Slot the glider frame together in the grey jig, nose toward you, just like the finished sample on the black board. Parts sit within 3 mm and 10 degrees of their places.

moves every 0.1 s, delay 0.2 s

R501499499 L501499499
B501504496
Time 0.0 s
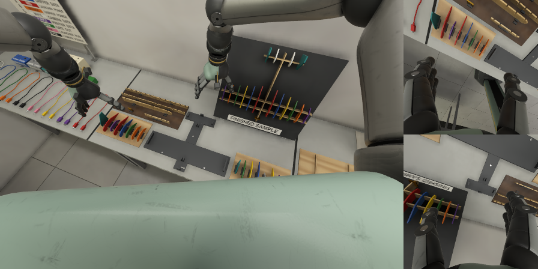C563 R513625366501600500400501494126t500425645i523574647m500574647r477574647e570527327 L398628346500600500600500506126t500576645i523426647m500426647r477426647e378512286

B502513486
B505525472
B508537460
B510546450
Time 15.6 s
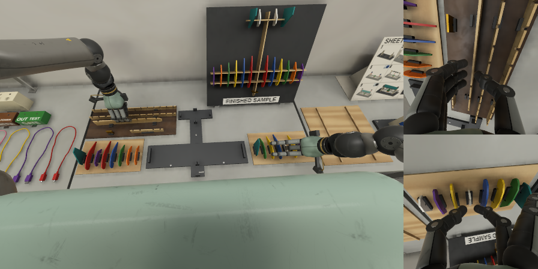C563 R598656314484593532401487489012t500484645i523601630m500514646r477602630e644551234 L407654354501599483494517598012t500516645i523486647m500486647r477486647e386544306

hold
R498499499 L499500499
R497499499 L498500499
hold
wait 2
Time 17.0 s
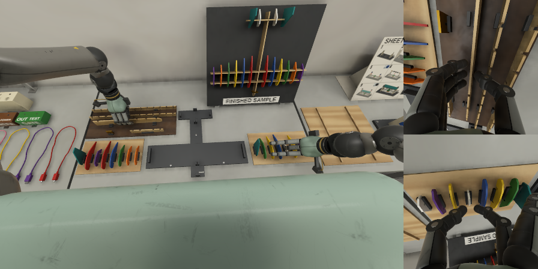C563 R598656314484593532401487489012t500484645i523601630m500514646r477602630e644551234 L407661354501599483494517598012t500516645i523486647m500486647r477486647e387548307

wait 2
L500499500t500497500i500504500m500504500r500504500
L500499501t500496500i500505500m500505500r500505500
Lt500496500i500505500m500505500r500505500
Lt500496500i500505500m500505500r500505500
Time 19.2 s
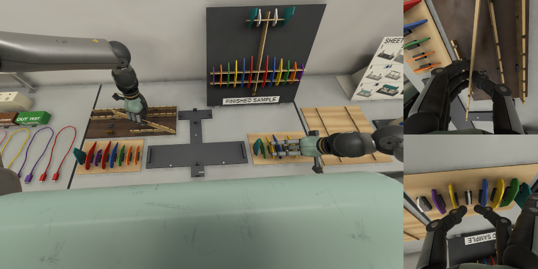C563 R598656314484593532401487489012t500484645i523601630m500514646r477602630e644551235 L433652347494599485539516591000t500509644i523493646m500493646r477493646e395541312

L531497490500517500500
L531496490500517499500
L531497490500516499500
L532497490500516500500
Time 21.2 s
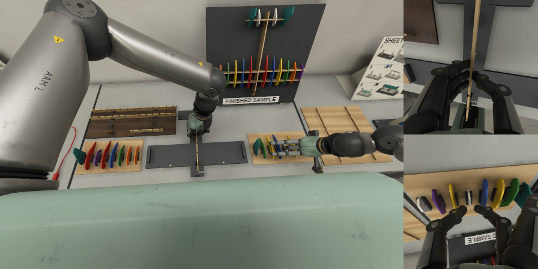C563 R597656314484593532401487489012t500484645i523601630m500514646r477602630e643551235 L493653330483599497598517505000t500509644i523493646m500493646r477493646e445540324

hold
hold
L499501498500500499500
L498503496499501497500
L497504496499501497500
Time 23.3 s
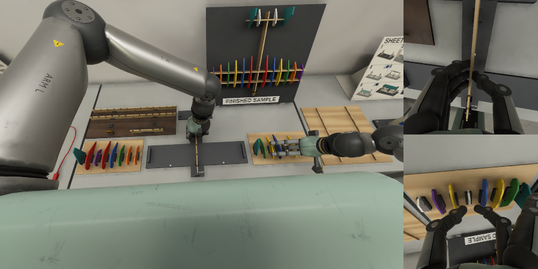C563 R597656314484593532401487489012t500484645i523601630m500514646r477602630e643551235 L492657330487599500599513505000t500509644i523493646m500493646r477493646e442542324

L499504498
L499504497
hold
L499501498
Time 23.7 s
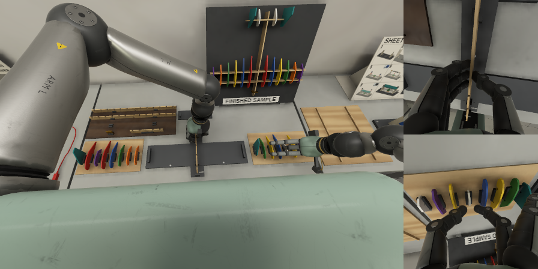C563 R597656314484593532401487489012t500484645i523601630m500514646r477602630e643551235 L492659329487599500599513505000t500509644i523493646m500493646r477493646e443544324

L499501498
hold
hold
Lt500486494i500508497m500508497r500508497
L499499498t500496498i500502499m500502499r500502499
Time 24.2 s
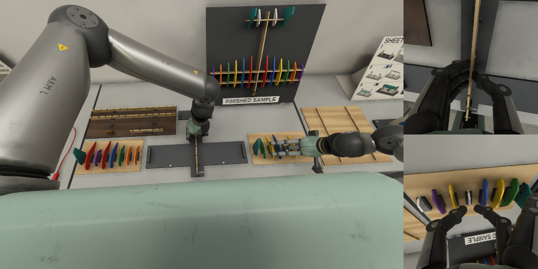C563 R597656314484593532401487489012t500484645i523601630m500514646r477602630e643551235 L492659329487599500599513505000t500510644i523492647m500492646r477492646e443544324

Lt500501500i500499500m500499500r500499500
hold
Li500499500m500499500r500499500
Lt500501500
Lt500503500i500497500m500497500r500497500
L499497499t500504500
L499489500
L498481500500499500500i500497500m500497500r500497500
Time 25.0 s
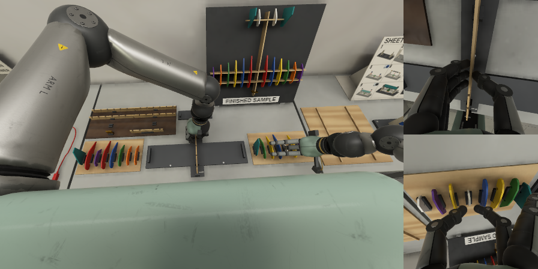C563 R597656314484593532401487489012t500484645i523601630m500514646r477602630e643551235 L492659329487599500599513505005t500513644i523490647m500490647r477490647e442544324

L492483500500495500500
L484488502500490500500i500498500r500498500e488491499
L477493503500486500500
L473496503500484501500m500499500
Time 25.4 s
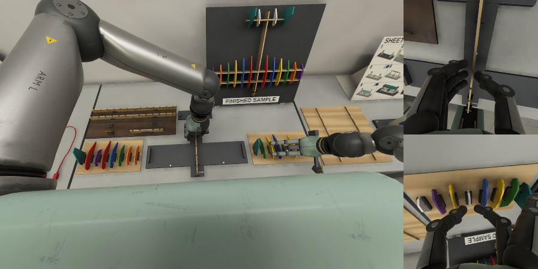C563 R597656314484593532401487489012t500484645i523601630m500514646r477602630e643551235 L490653329487599499599513510010t500515644i523487647m500487647r477487647e438539324

L472497503500483501500
L473498503500483500500
L472499503500484500500
L471499504500483500500
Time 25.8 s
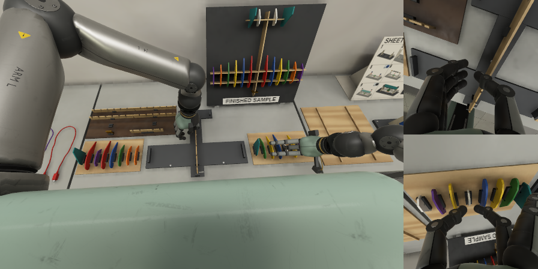C563 R597656314484593532401487489012t500484645i523601630m500514646r477602630e643551235 L479651331487599496593514534011t500515644i523486647m500486647r477486647e427538323

L472500504499483501500
L472500503499484501500
L472500503500484500500
L472501503500483500500
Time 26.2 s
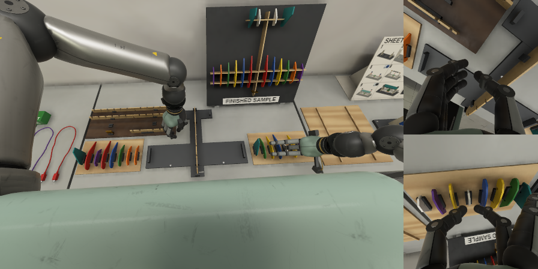C563 R598656314484593532401487489012t500484645i523601630m500514646r477602630e643551235 L467651333488599492581515556011t500515644i523486647m500486647r477486647e416539320

L472501503500483500500
L472501504500483500500
L473501504500483500500
L473502503500483500500
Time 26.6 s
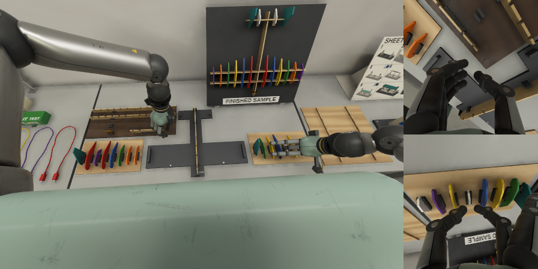C563 R598656314484593532401487489012t500484645i523601630m500514646r477602630e643551235 L454652335490599489564515575011t500515644i523486647m500486647r477486647e404541316

L472502503500483500500e481501490
L472502504499483500500
L472502504499484500500
L471503502500484501500
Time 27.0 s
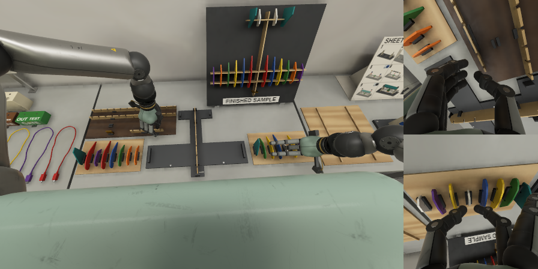C563 R598656314484593532401487489012t500484645i523601630m500514646r477602630e644551235 L443652337494599486542515589011t500515644i523486647m500486647r477486647e395541312

L471503503500483501500
L472503503500483500500
L472503503500483500500
L473504503500484500500
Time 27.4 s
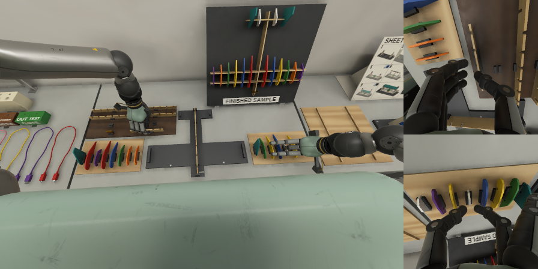C563 R598656314484593532401487489012t500484645i523601630m500514646r477602630e644551235 L431654339497599484518516597011t500515644i523486647m500486647r477486647e387543306

L479505502500487500500
L486505501500491500500
L492503500500496500500
hold
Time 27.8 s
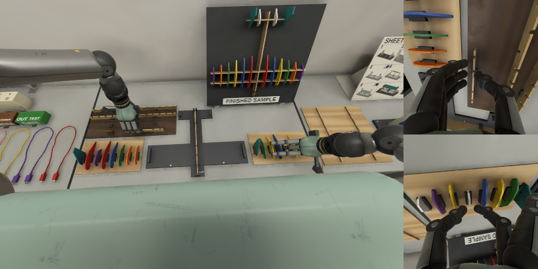C563 R598656314484593532401487489012t500484645i523601630m500514646r477602630e644551235 L421656340501599483497517599011t500515644i523486647m500486647r477486647e382545303

hold
hold
L500506500
L500513500
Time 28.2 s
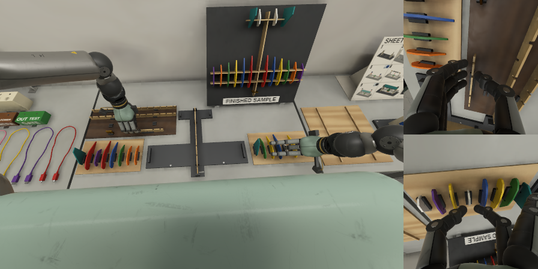C563 R598656314484593532401487489012t500484645i523601630m500514646r477602630e644551235 L419657340501599483495517598011t500515644i523486647m500486647r477486647e382546302

L499515499
L499512499
L500507499
hold
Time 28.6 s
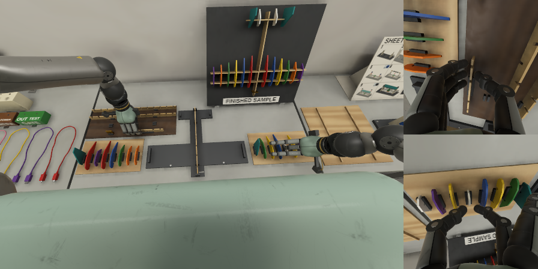C563 R598656314484593532401487489012t500484645i523601630m500514646r477602630e644551235 L419663340501599483495517598011t500515644i523486647m500486647r477486647e383549303

hold
hold
L499499500t500499501i500502500m500502500r500502500
Lt500496501i500505500m500505500r500505500
L499500500t500496500i500505500
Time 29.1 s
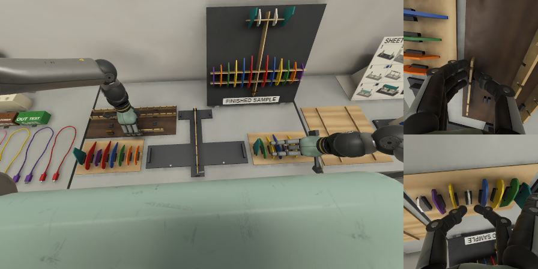C563 R598656314484593532401487489012t500484645i523601630m500514646r477602630e644551235 L420663341501599483495517598011t500515645i523487647m500486647r477487647e383549304

Lt500495500i500506500m500505500r500505500
Lt500494500i500506500m500505500r500505500
Lm500505500r500502500
Lt500496498i500503499m500502499r500503499
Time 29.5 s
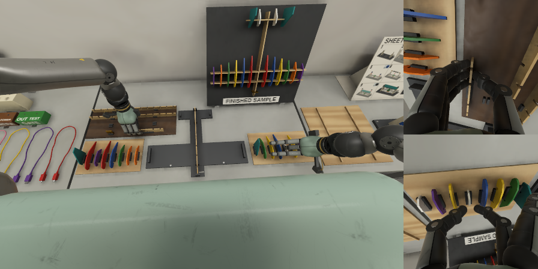C563 R598656314484593532401487489012t500484645i523601630m500514646r477602630e644551235 L419663341501599483495517598002t500511645i523492647m500491647r477491647e383549304

L499498499t500488493i500507496m500506497r500507496e502496503
L499490499t500480488i500511493m500510494r500511494
L502482500t500479488i500511494r500511494
L510483503i500512495m500511495r500512495
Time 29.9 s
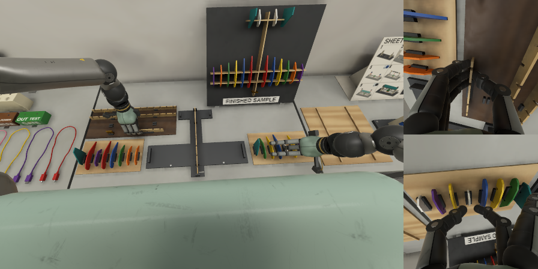C563 R598657314484593532401487489012t500484645i523601630m500514646r477602630e644551235 L419662341501599483495517598000t500509645i523493646m500493646r477492646e383548304

L521486509
L533489513
L541490516
L544491517
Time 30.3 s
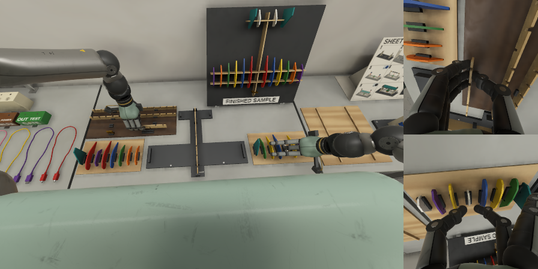C563 R598657314484593532401487489012t500484645i523601630m500514646r477602630e644551235 L428656345501599484495517598000t500509644i523493647m500493646r477493646e388546308

L544491518
L544492518
L544492517
L545493518e544500517
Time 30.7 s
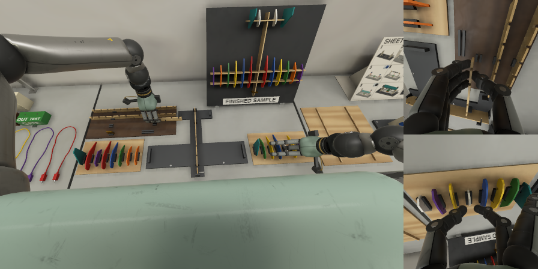C563 R598657314484593532401487489012t500484645i523601630m500514646r477602630e644551235 L448652353501599483495517598000t500509644i523493647m500493646r477493646e403546316

L545494518e547499515
L543496517
L541498516
L532501513
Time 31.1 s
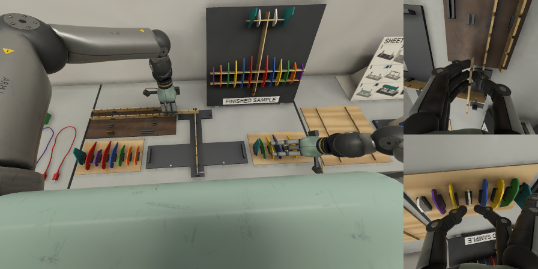C563 R598657314484593532401487489012t500484645i523601630m500514646r477602630e643551235 L468650361501599483495517598000t500509644i523493647m500493646r477493646e423546322

L520504508
L509504503
hold
hold
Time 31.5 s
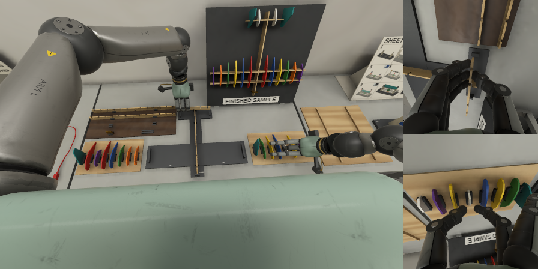C563 R597657314484593532401487489012t500484645i523601630m500514646r477602630e643551235 L478651365501598483495517598000t500509644i523493647m500493646r477493646e435549324

hold
hold
L499501498502500500500
L499504497504499500500
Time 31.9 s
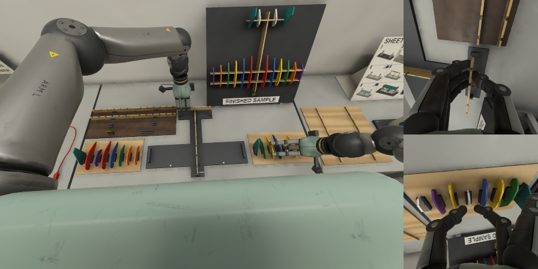C563 R597657314484593532401487489012t500484645i523601630m500514646r477602630e643551235 L478651365501599483495517598000t500509644i523493647m500493646r477493646e435549324

L499505497
L498505498502500499500
L499505498
L499505498500500500500
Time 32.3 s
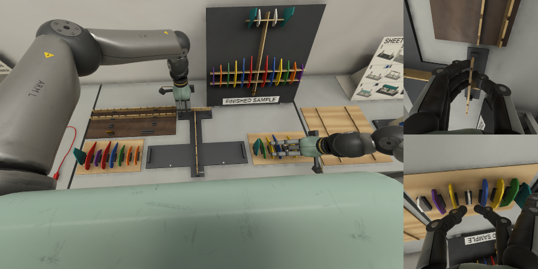C563 R597657314484593532401487489012t500484645i523601630m500514646r477602630e643551235 L478653365502599487494513599000t500509644i523493647m500493646r477493646e432550324

L499505499
L499505499
L499504499
L499504499
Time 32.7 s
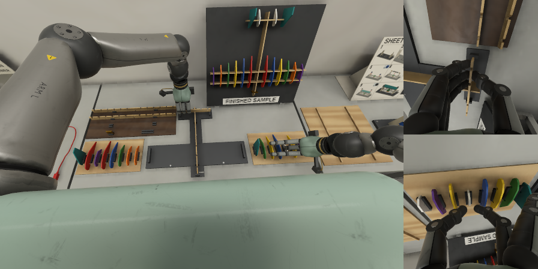C563 R597657314484593532401487489012t500484645i523601630m500514646r477602630e643551235 L478656365501599487494513599000t500509644i523493647m500493646r477493646e433551324

L499505499
L499505499
L499504499
hold
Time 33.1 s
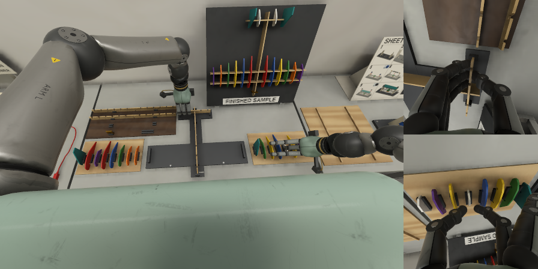C563 R597657314484593532401487489012t500484645i523601630m500514646r477602630e643551235 L478658365502599487494513599000t500509644i523493647m500493646r477493646e433553324

hold
Lt500482491m500510496r500511495
Lt500492496i500505498m500504498r500505498
Lt500501500i500499500m500499500r500499500
hold
L499499499i500499500m500499500r500499500
Lt500501500i500499500r500499500
Lt500502500i500498500m500498500r500498500
L499497498t500504500i500496500m500496500r500496500
L499490498
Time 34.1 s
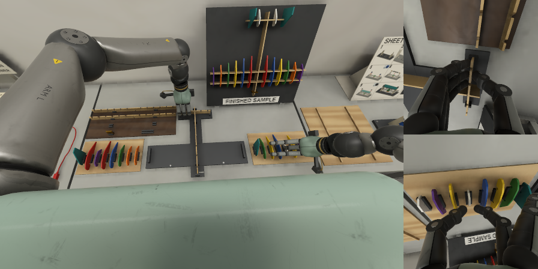C563 R597657314484593532401487489012t500484645i523601630m500514646r477602630e643551235 L478659365502599487494513599003t500511645i523491647m500491647r477490647e433553324

L498483499i500496500
L488485499m500498500
L474491498499500500500t500501500r500499500
L461496497
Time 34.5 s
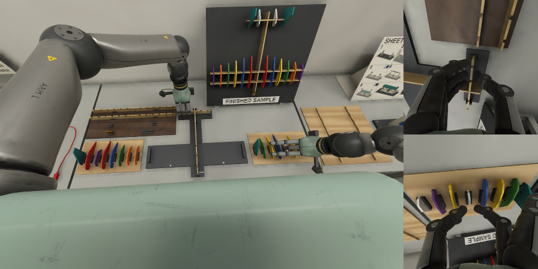C563 R597657314484593532401487489012t500484645i523601630m500514646r477602630e643551235 L477654365502599487494513599009t500515645i523487647m500487647r477487647e430550323

L453498498499500500500
L449500498499500500500
L449501498498500500500
L449502498
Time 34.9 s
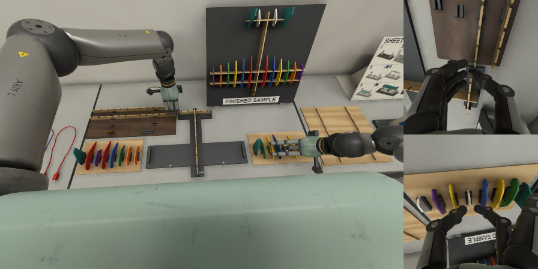C563 R597656314484593532401487489012t500484645i523601630m500514646r477602630e643551235 L460653364501599486494514599011t500515645i523486647m500486647r477486647e416548321

L450502498499500500500
L450504497499501500500e479497492
L453505497499501500500
L463506498499500500500
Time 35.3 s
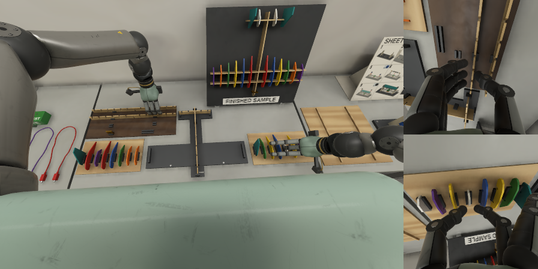C563 R598657314484593532401487489012t500484645i523601630m500514646r477602630e643551235 L438654364502599484494516599011t500515645i523486647m500486647r477486647e405547317

L476506498
L487504499
L496501499
L500499499500500500500
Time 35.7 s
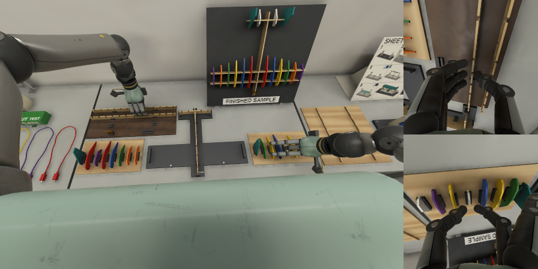C563 R598656314484593532401487489012t500484645i523601630m500514646r477602630e644551235 L424657363502598483495517598011t500515645i523486647m500486647r477486647e401548315

hold
L500501499
L500507499
L500513499
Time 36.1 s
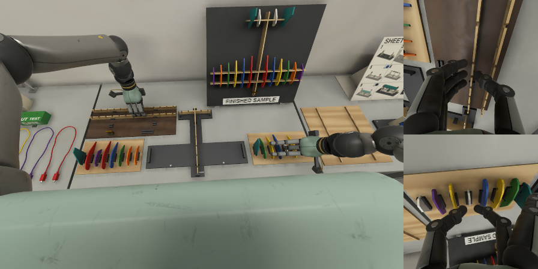C563 R598656314484593532401487489012t500484645i523601630m500514646r477602630e644551235 L423657363502598483495518598011t500515645i523486647m500486647r477486647e401548315

L500515498
L499512499
L499506499
hold
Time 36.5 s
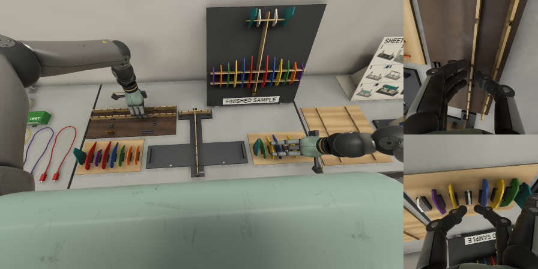C563 R598656314484593532401487489012t500484645i523601630m500514646r477602630e644551235 L424662363502598482495518598011t500515645i523486647m500486647r477486647e403552316

hold
L499499499
Lt500499500i500503500m500502500r500502500
Lt500495500i500506500m500505500r500506500
L499500500
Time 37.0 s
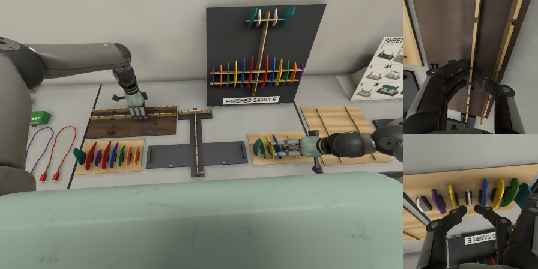C563 R598656314484593532401487489012t500484645i523601630m500514646r477602630e644551235 L424663363502598483495518598011t500515645i523486647m500486647r477486647e403552316

Li500506499m500505500r500506499
Lt500495500i500506499m500505500r500506499
Lt500501500m500505500r500501500
Lt500496498i500502499m500502499r500502499
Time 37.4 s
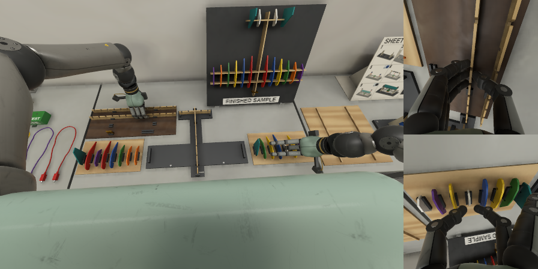C563 R598656314484593532401487489012t500484645i523601630m500514646r477602630e644551235 L424664363502598482495518598002t500511645i523492647m500492647r477492647e403552316

Lt500487494i500506497m500505497r500506497
L499498500t500479489i500510495m500508495r500510495
L499486499t500479489i500511495m500510495r500511495
L500474499i500512495
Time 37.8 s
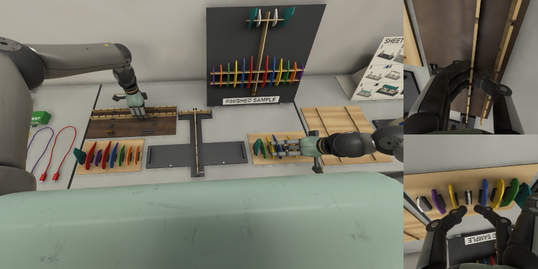C563 R598656314484593532401487489012t500484645i523601630m500514646r477602630e644551235 L423663363502598482495518598000t500510644i523493647m500493646r477493646e403552316

L502473497r500511495
L506477495
L518484488
L531489482
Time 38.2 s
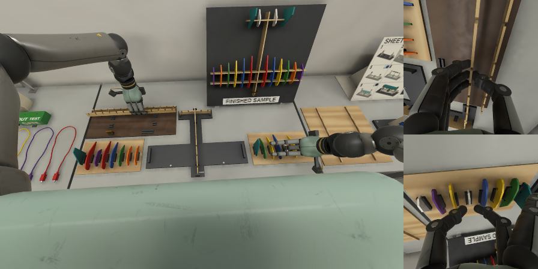C563 R598656314484593532401487489012t500484645i523601630m500514646r477602630e644551235 L425653363502599483495517598000t500509644i523493647m500493646r477493646e400546315

L539492478
L543493476e506495504
Re501500501 L544496475
L544497475
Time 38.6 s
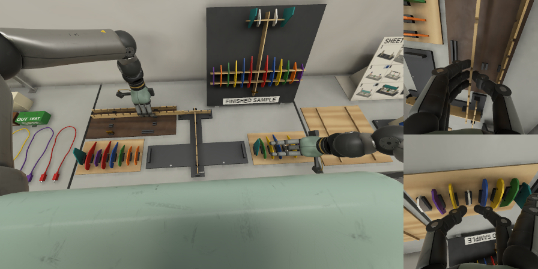C563 R598657314484593532401487489012t500484645i523601630m500514646r477602630e644551235 L441650354501599483495517598000t500509644i523493647m500493646r477493646e400543315

L544498474
L544497475
L544499475
L544500474
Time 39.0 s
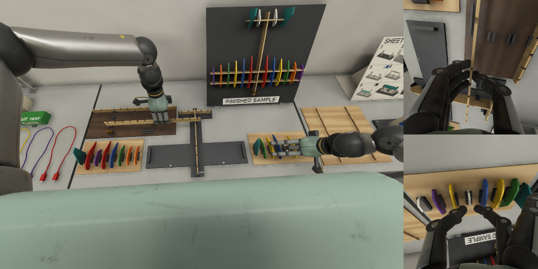C563 R598657314484593532401487489012t500484645i523601630m500514646r477602630e643551235 L461648343501599483495517598000t500509644i523493647m500493646r477493646e406544317

L544499475e527505508
L544499475e530502509
Re500502500 L544501475e531506508
L544502475e534507508
